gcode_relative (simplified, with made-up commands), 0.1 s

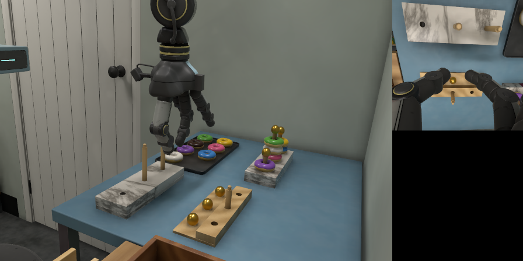R 777 -14 146, 0 8 -100, 18 98 8, 24, tips 0 -25 176, 30 124 158, 0 23 178, -30 124 158. Camera 1001 -639 367, -26 92 -28, 96 28 5

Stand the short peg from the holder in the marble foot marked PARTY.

G91 G1 X20.8 Y-3.8 Z-4.3 A0.1 B-0.1 C0.1 S24.4
M100 (index) 0.0 1.0 -1.1
